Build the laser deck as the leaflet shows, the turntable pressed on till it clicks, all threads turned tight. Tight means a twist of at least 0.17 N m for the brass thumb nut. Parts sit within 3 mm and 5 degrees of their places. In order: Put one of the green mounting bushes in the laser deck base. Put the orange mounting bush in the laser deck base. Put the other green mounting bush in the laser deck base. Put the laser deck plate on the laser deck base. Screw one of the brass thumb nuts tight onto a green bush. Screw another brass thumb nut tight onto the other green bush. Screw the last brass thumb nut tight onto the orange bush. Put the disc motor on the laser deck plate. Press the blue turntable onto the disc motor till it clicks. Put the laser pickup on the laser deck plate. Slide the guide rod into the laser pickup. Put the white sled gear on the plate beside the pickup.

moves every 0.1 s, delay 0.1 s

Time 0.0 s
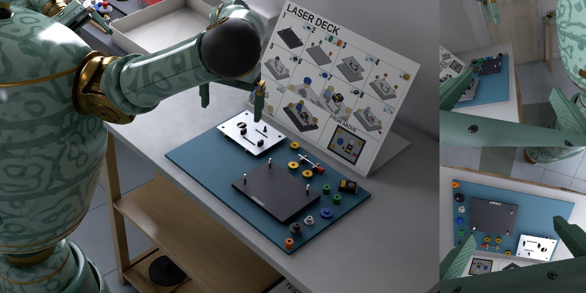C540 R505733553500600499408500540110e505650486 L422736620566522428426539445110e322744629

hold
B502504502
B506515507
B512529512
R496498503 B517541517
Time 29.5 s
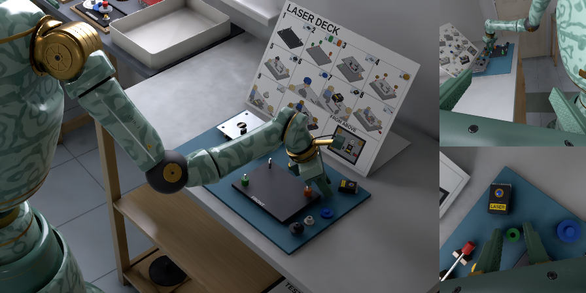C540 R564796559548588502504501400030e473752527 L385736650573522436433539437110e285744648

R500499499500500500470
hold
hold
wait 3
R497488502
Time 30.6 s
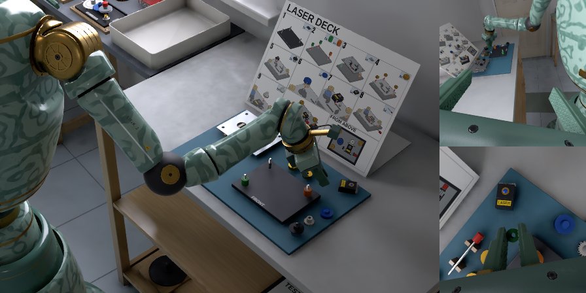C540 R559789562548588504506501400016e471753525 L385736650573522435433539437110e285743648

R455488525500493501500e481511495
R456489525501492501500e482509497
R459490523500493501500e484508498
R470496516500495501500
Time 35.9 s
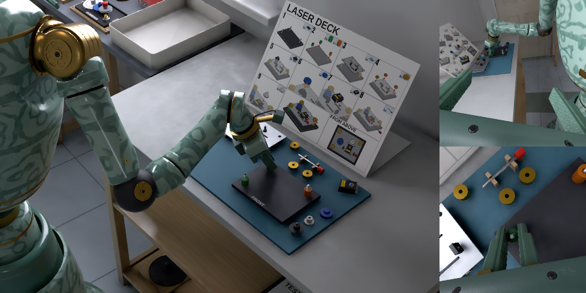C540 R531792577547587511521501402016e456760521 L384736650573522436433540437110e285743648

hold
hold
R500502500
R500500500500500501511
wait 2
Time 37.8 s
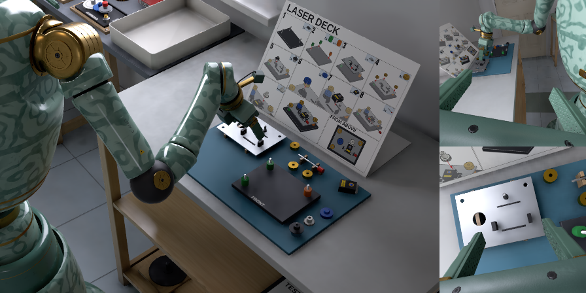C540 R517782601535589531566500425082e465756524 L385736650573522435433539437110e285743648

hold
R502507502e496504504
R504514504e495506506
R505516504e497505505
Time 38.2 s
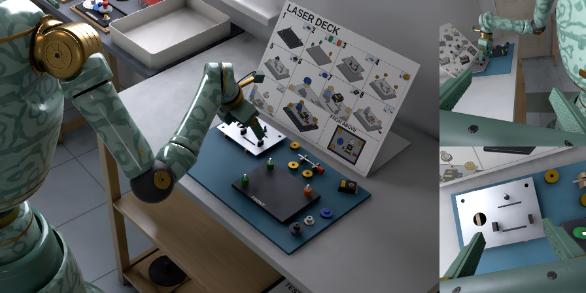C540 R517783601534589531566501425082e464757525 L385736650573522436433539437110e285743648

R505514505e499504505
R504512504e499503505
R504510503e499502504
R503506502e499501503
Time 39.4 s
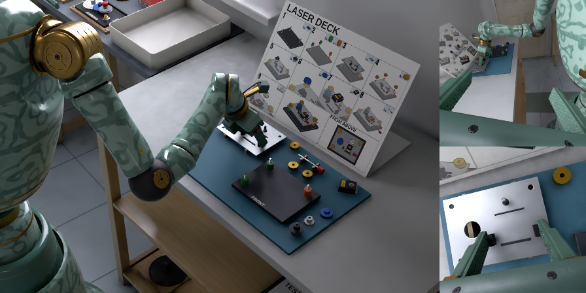C540 R520792604534589531566501425069e463759528 L385736650573522435433539437110e285743648

R500500500500500500490
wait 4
R500486498
R501473494
R505474479e504491486
R510482461501499500500e494492476
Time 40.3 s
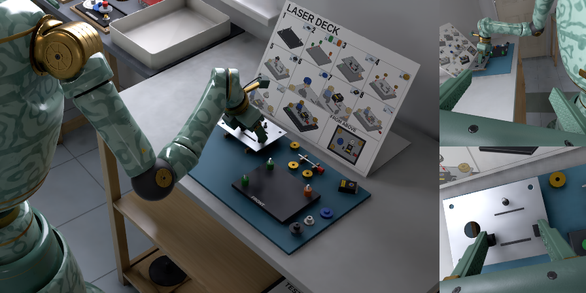C540 R520787603534589531566500425069e465757527 L385736650573522435433539437110e285743648

R512490449e486492470
R514495444e482492471
R514497444e481493475
R514498443500500500500e482492477
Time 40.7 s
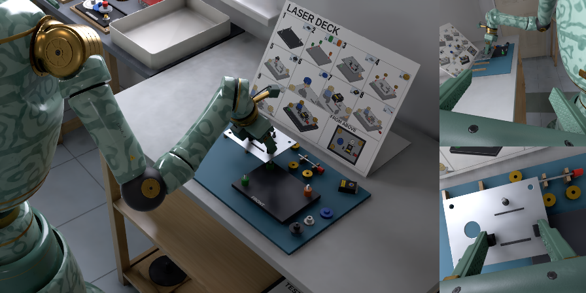C540 R526782582534589532567501426069e460754515 L385736650573522436433540437110e285743648

R514498443e484492480
R513498447e487493484
R510502459
R506505474
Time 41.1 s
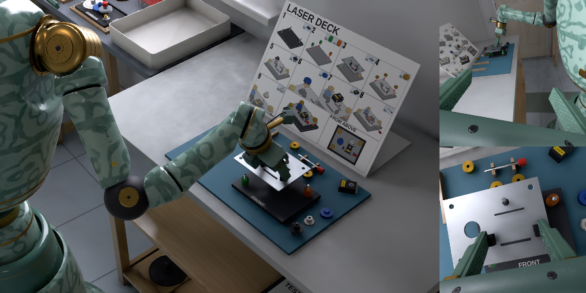C540 R533781556533589532567501426069e453750505 L385736650573522435433539437110e285743648

R503505488
hold
hold
R499500501
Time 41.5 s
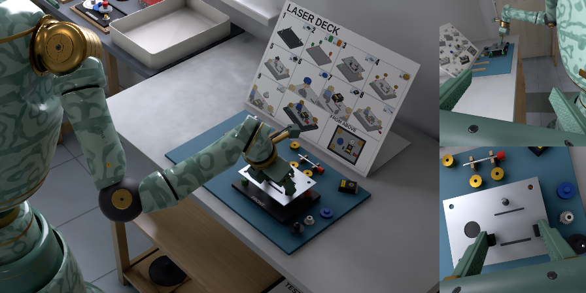C540 R534783551534589531567501426069e452750504 L385736650573522436433539437110e285743648

hold
hold
hold
R500501499
R500502498
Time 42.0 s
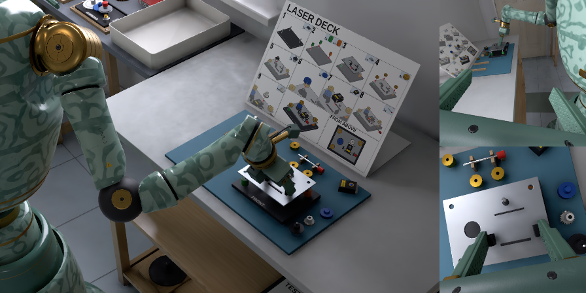C540 R534783551534589531567501426069e452750505 L385736650573522435433539437110e285743648

R500503499
R500504500
R500505500
R500505499
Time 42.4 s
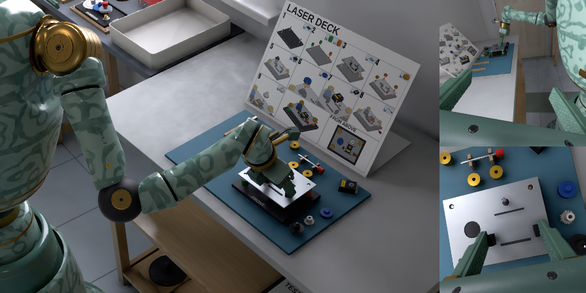C540 R534785551534589531567501426069e451751505 L385736650573522436433539437110e285743648

R499505499
R499505499
R500504500
R500504500
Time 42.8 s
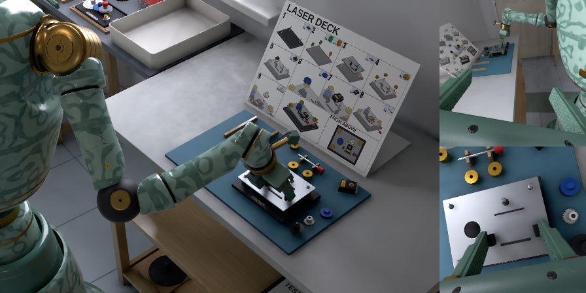C540 R534787551534589531567501426069e451752506 L385736650573522436433539437110e285743648

hold
R500503500499500500500
R500500500499500500500
hold
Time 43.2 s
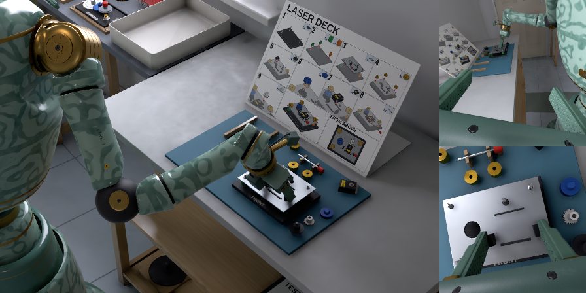C540 R534788551534588532567501426069e450752506 L384736650573522435433539437110e285743648

hold
hold
hold
hold
R500500500499500500510
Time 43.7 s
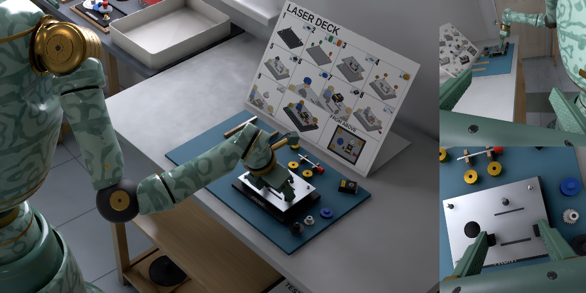C540 R534788551534589531567500426069e450752506 L385736650573522435433539437110e285743648

hold
R500500500500500500500
hold
R498494499500500501500
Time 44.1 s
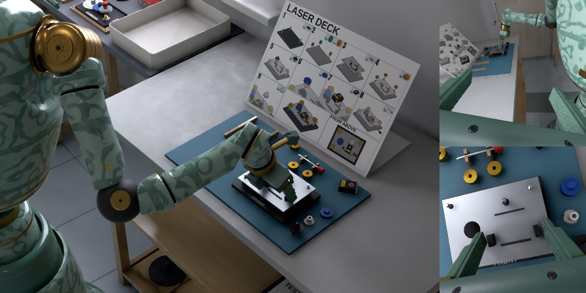C540 R534788551534589531567500426079e450752506 L385736650573522436433539437110e285743648

R496484498499500501500
R500482507496500504500
R508489526492500510500
R516497539488500514500
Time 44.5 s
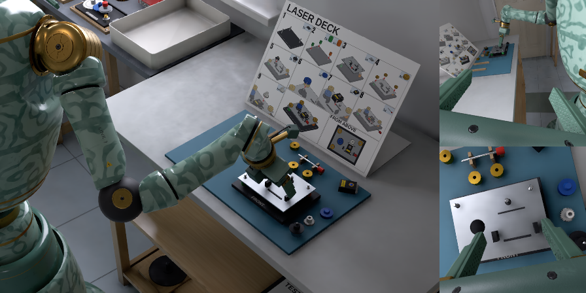C540 R534782554529592527567500426079e460745505 L384736650573522436433540437110e285743648

R519500543487500515500e567468530
R518499542487500514460e563466540
R517498541488500513460
R515501531491500510465
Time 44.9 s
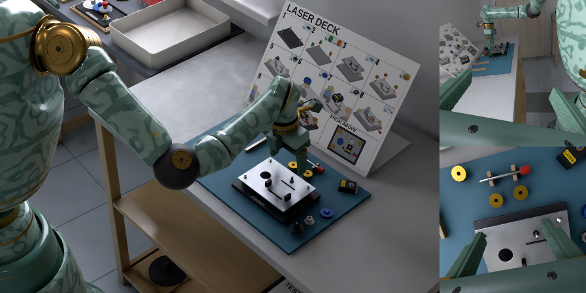C540 R540783571510599510567501426070e482734516 L385736650573522436433539437110e285743648

R510508516495500505500
R504510506499500502500
hold
hold
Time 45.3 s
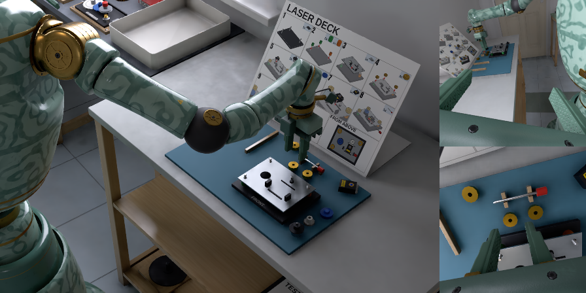C540 R545786579500600501567500425035e493725529 L385736650573522436433539437110e285743648

hold
R499500500500500500500
R499501500
R499508502
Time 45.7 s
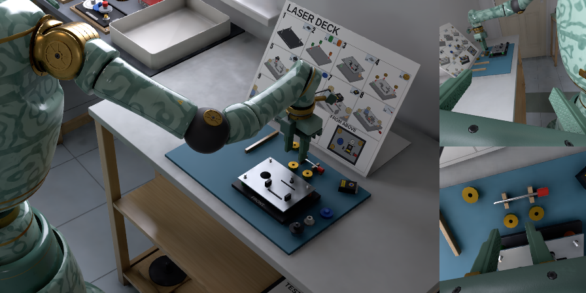C540 R545786580500600501567501425035e493726529 L385736650573522435433539437110e285743648

R498516502
R499518501
R500517500
R500513500
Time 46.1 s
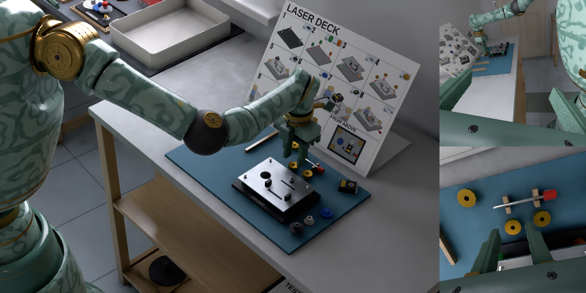C540 R544793580500600501567501425035e493728530 L385736650573522436433539437110e285743648

R499511500
R499508499
R500505500
hold
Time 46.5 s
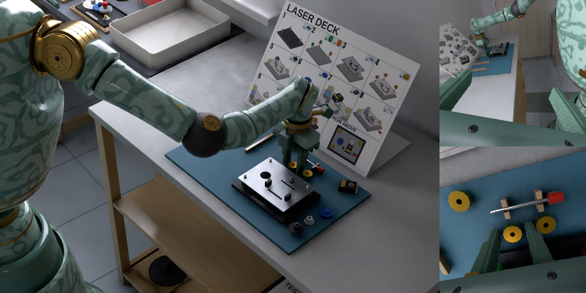C540 R544797580500600501567501426035e492731531 L385736650573522436433539437110e285743648

hold
R500500499500500499465
hold
hold
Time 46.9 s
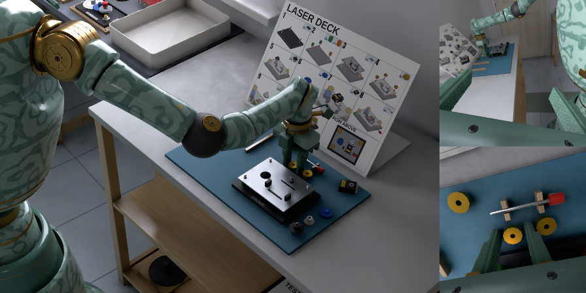C540 R544798580501600501567500425024e492731531 L385736650573522435433539437110e285743648

hold
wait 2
R498486500500498500500
R493472499500493500500
R478469495500478501500
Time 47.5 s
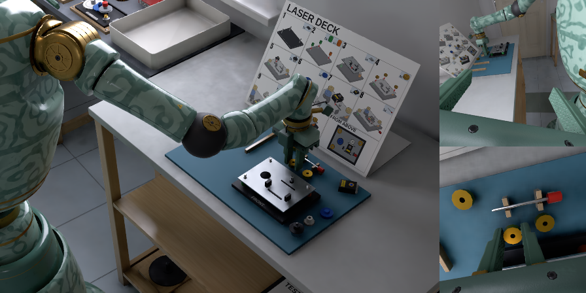C540 R544794580501600501569500427024e492730530 L385736650573522435433539437110e285743648

R466474492500464501500e488499473
R468484492500467501500e486506479
R477494495499477501500
R488500497499487501500
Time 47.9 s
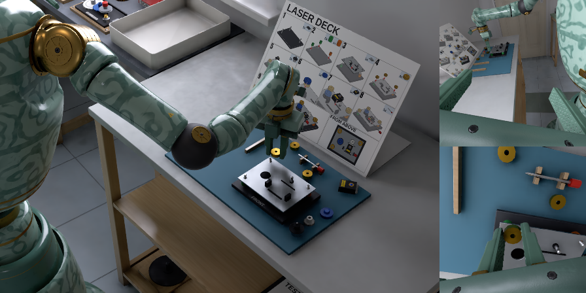C540 R532784577501600501593500463024e488729520 L384736650573522435433540437110e285743648

R496502499
hold
hold
hold
R500501500
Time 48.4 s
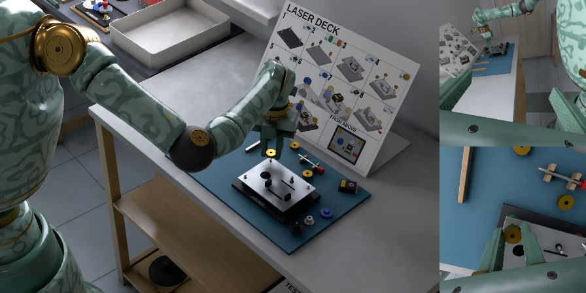C540 R530785577500600501595500470024e487729519 L385736650573522435433539437110e285743648

R500502500
R499503500
R499504500
R500504500
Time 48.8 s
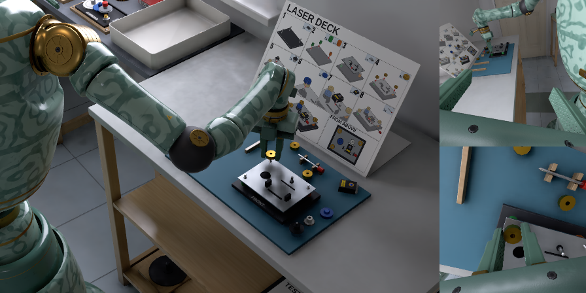C540 R530786577500600501595500470024e486730519 L385736650573522435433539437110e285743648

R500504500
R500505500
R500505500
R500503500
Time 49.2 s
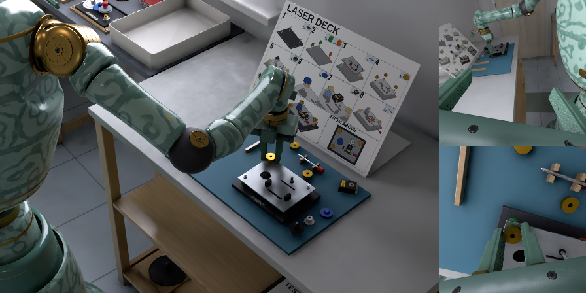C540 R530788577500600501595500470024e486731519 L385736650573522436433539437110e285743648

hold
R500500500
hold
hold
hold
